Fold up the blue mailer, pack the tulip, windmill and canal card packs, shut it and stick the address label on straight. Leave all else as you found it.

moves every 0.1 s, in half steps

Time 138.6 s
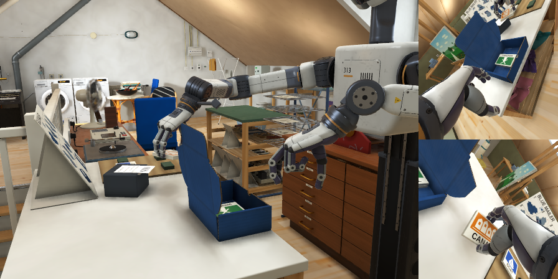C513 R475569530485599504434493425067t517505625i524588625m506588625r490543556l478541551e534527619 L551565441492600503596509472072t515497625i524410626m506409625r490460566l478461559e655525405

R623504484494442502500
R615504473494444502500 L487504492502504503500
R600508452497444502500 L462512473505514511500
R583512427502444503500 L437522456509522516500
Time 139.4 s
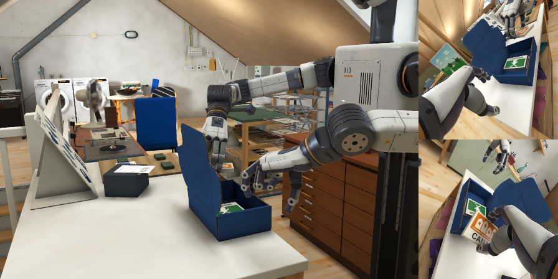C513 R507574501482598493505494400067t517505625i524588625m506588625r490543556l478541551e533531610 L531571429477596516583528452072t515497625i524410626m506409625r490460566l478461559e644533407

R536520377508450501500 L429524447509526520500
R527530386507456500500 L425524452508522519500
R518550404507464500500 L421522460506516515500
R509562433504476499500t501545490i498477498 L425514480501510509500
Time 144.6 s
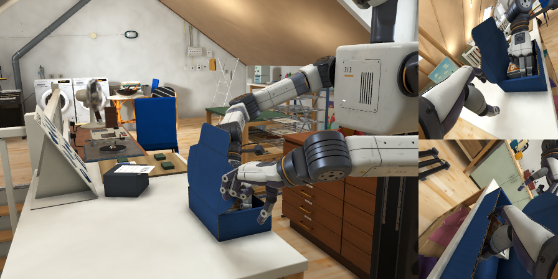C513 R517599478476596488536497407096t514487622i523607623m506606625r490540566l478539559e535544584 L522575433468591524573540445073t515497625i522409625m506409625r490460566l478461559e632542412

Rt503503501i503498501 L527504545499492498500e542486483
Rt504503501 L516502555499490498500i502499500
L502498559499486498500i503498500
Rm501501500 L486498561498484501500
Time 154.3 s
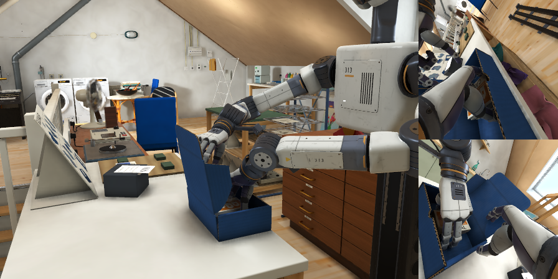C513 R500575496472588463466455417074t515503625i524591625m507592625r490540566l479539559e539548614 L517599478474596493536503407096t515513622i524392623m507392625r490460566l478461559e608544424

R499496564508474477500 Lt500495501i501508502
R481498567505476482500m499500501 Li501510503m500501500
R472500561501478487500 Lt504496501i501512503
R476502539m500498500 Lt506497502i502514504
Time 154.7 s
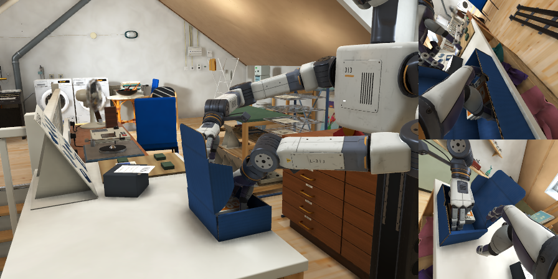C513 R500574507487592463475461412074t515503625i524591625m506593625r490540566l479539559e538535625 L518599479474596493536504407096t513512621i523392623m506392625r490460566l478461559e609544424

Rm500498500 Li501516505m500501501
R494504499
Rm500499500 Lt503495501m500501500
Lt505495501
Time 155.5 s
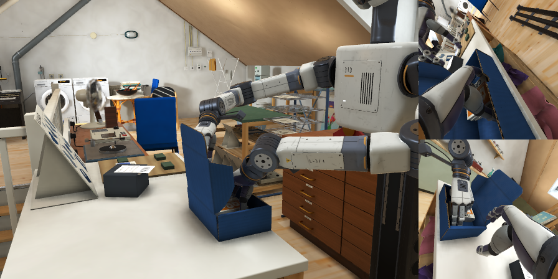C513 R498574511490592462477461411073t515503625i524590625m506591625r490540566l479539559e538534626 L517599479474596494536504407096t513513621i523394624m506394625r490460566l478461559e609544424

R492506496
Lt506496502
Lt505495502
Ri500501499 Lt501495501
Lt505495501
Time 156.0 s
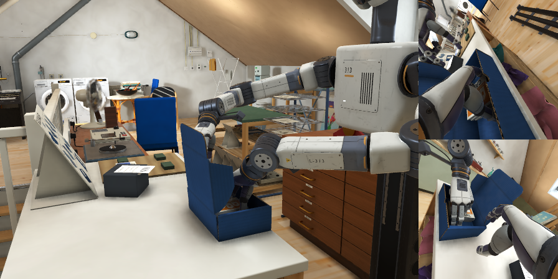C513 R498574510490592462477461411073t515503625i524590626m506591625r490540566l479539559e538535625 L517599479474596494536504407096t513513621i524394624m506394625r490460566l478461559e609544424

R497490500504504495500t500508500i500494500m500490500 Lt504495501
R500454500517516486500t500511500i500488500m500488500 Lt503495502
R502422499524528476500t500510500i500488500m500488500 Lt504495502
R501408492524538471500t500509500i500489500m500488500e475426468 Lt501495502
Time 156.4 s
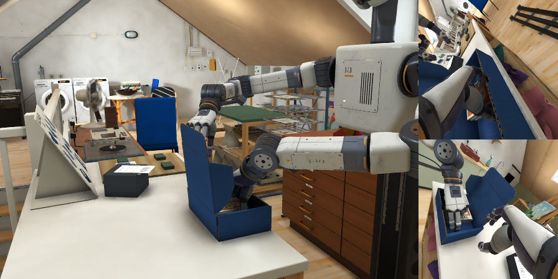C513 R499564511497596473462474411050t515513625i524579625m506578625r490540566l479539559e536528624 L517599479474596494536504407096t514513621i524394624m506394625r490460566l478461559e609545424

R497412482517542469500t500509500i500488500m500489500e478434462 Lt505495502
R492414471507544468500t500509500i500495500m500495500e481440459 Lt504495502
R489424464498546470500t500505500i500495500m500496500e485454457 Lt505495502
R489426459495548472500t501507498i499495499m500495499r500500499
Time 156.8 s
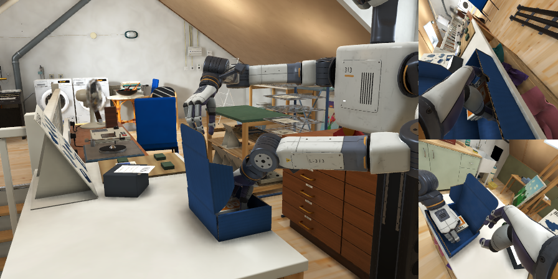C513 R499547506510596475433488427033t515522625i524570626m506570625r490540566l479539559e532516616 L517599479474596494536504407096t514513622i524394624m506394625r490460566l478461559e609544424

R488426455493548473500t500502500i500497500m500498500r500500499 Lt505495501
R483428448492548471500t501510498i500495499m500496499 Lt503495501
R476440434492544474500t500500501i500501500m500501500r500500501 Lt505495501
R465466412490536482500 Lt503495502
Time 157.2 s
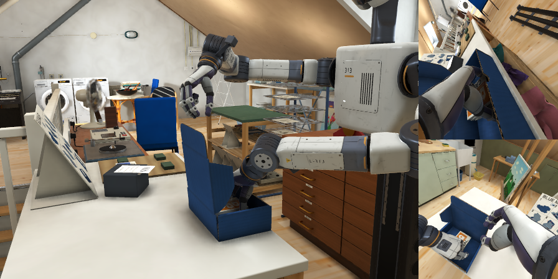C513 R498534496517593467414498449022t516529624i524566625m506566625r490540566l479539559e530509604 L517599479474596494536504407096t514513621i524394624m506394625r490460566l478461559e609545424

R456488399491526491500 Lt505496502
R457502403492520496500 Lt504496502
R464504428493514497500e504492426 Lt500495501
R478506462 Lt505495501
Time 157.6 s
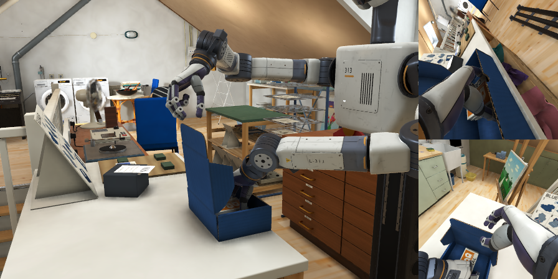C513 R490531477516590459407500463027t515525625i523568625m506568625r490540567l479539559e530507585 L517599479474596494536504407096t513513621i524394624m506394625r490460566l478461559e609544424

Lt504495501
Lt505496502i502515504
Lt503496502
hold
Lt504495501
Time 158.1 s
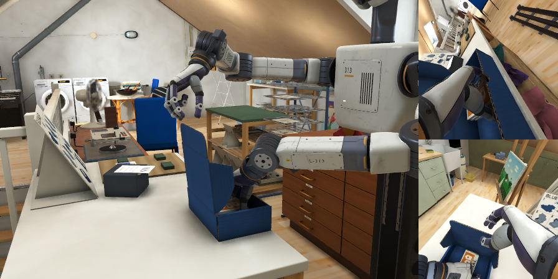C513 R490532477516590459407500463027t515525625i523568625m506568625r490540567l479539559e530507584 L517599479474596494536504407096t514513622i524394624m506394625r490460566l478461559e609544424

hold
R493514497t500506499i500496500m500496500 Lt500495501
R492532496 Lt503496502
R490548497i500496500m500496500 Lt505496502
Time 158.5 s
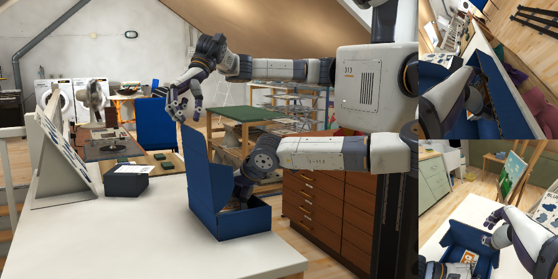C513 R490535477516590459407500463019t515530624i523565625m506564625r490540567l479539559e530508584 L517599479474596494536504407096t513513621i524394624m506394625r490460566l478461559e609545424

R489554498t500503500i500496500m500496500
R489546498t500502500i500496500m500496500 Lt503495501
Rt499498500i500496500m500496500 Lt500495501
Ri500496500m500496500 Lt504496501
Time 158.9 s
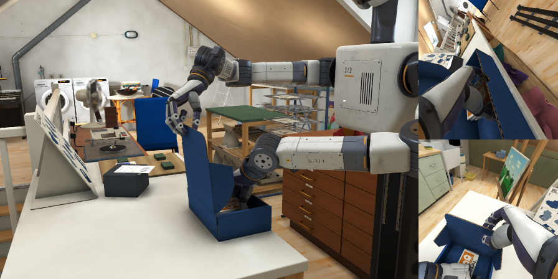C513 R489542477516590459407500463014t515531624i523560625m506560625r490540567l479539559e529512584 L517599479474596494536504407096t513512621i524394624m506394625r490460566l478461559e609544424

R496504498i500496500m500496500 Lt503496502
Ri500496500m500496500 Lt505496501
Ri500496500m500495500 Lt504496502
R499504498497502507500i500495500m500495500 Lt501495501
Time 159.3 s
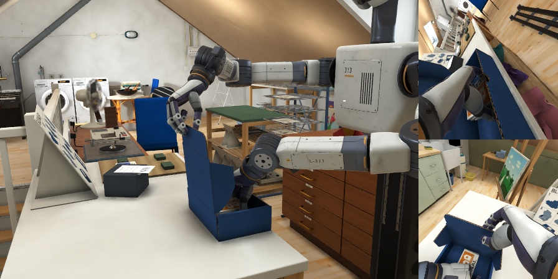C513 R489542477516590459407499463010t515529624i523555625m506554625r490540567l479539559e529512584 L517599479474596494536504407096t514513621i524394624m506394625r490460566l478461559e609544424

R510506503491502526500i500495500m500495500 Lt505495501
R520508508484500543500t501503500i500499500m500499500r500500499 Lt504495501
R525512512481498550500t502517496i499494497m499494497r500500498l500500499 Lt501495501
R524514510480498548500t504531488i497487493m499487492r500500497l500500497e501540550 Lt504495502
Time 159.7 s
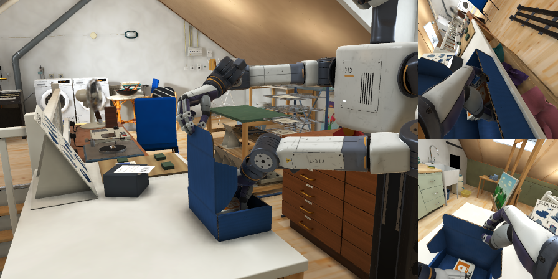C513 R493542478490586449411469465000t516536623i523551625m506550624r490540565l479539559e529516593 L517599479474596494536504407096t514512621i524394624m506394625r490460566l478461559e609545424

R523518508480500548500t505538480i495481490m498482488r500500497e505554538 Lt504496502
R522522507480500548500t504534481i495481490r500500497l501500497e509568533 Lt505496502
R519528506481500550500t504533482i494480489r500500497e513578525
R515532504481500550500t503531483i494479489m499483489r500500497l501501498e517584517 Lt503496501
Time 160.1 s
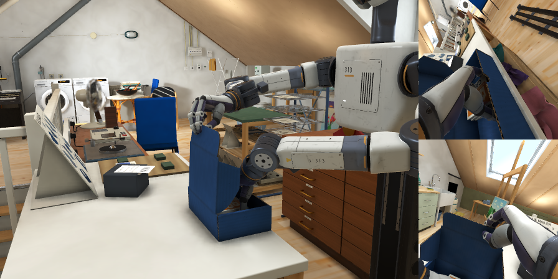C513 R497543480463569438428436472000t517540622i524553625m506549624r490540562l479539555e530527599 L517599479474596494536504407096t514513621i524394624m506394625r490460566l478461559e609544424

R514538502481500550500r500500497l500500498e524592513 Lt500495501
R510544500482500547500i494477488r500500497l500500498e527590508 Lt505496501
R504550499482500547500t503532482i495479489l500500498e531588503 Lt505496501
R500556497482500547500e532582497
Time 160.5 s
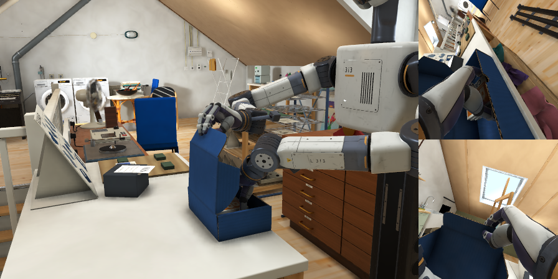C513 R500545482443543430455413483000t517541621i523553625m506551624r490540559l479540553e535543602 L517599479473596494536504407096t514512621i523394624m506394625r490460566l478461559e609545424

R498560497482500547500r500501498l500501499e532574490
R498560497482500547500e529562482 Lt501496501
R494560495482500547500e524548471
R491558494482500547500i496479490r499501499l500501499e518536460 Lt504496502
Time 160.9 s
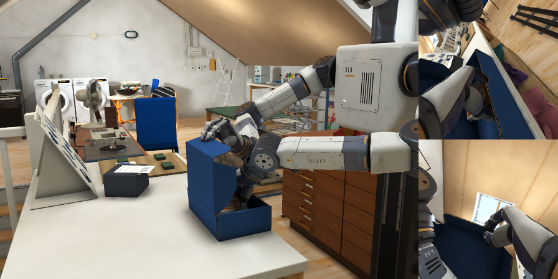C513 R501551482434516427483402494000t516541621i522553625m506552625r491541557l479541552e540555600 L517599479474596494536504407096t513512621i523394624m506394625r490460566l478461559e609545424

R487558492483500549500e515528448
R487550492486500539500
R488536494493500522500t505533480i495482491r500502499 Li503514503
R491524494 Lt505496501
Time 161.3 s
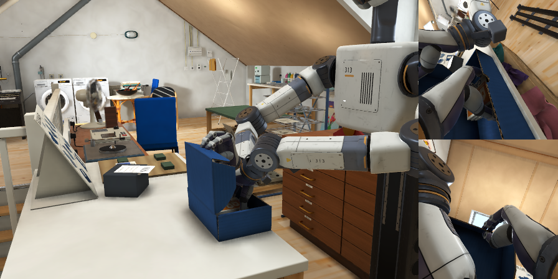C513 R501556482433488426512401505000t516539622i524551625m506552625r490542556l478541551e542558591 L517599479474596494536504407096t514512622i523395624m506394625r490460566l478461559e609544424

hold
Lt504496501
R490518492 L503532493
L511496495t502496501
L521446495494498495500t504496501
